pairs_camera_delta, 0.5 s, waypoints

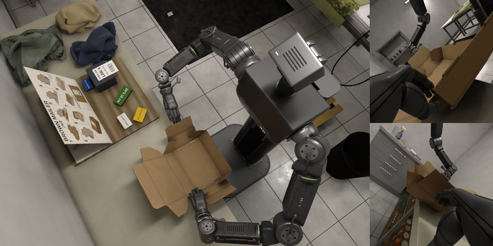R -49 -44 1419, 10 68 72, 32 66 -68, 81, tips 13 -21 97, 18 100 98, 3 100 99, -10 102 95, -24 98 78. L 64 328 1257, -10 5 99, 18 98 -3, 15, tips 13 -27 103, 18 -54 105, 3 -56 105, -10 -55 102, -24 -57 92. Base. Camera 2189, 3 -35 -94

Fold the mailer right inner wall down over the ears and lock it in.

R: position x=+0 y=+0 z=+0 thumb thumb_x=+0 thumb_y=+1 thumb_z=+0 index index_x=+0 index_y=-1 index_z=+0 middle middle_x=+1 middle_y=+0 middle_z=-1 ring ring_x=+0 ring_y=+0 ring_z=+0 little little_x=+0 little_y=+0 little_z=+0 | L: position x=-2 y=+0 z=+19 rotation rx=-0.1 ry=+0.0 rz=+0.0 grip=-5 thumb thumb_x=+0 thumb_y=+2 thumb_z=+1 index index_x=+0 index_y=+1 index_z=+1 middle middle_x=+0 middle_y=+2 middle_z=+1 ring ring_x=+0 ring_y=+2 ring_z=+0 little little_x=+0 little_y=+1 little_z=+0 | base forward=+0 left=+0 turn_left=+0.0
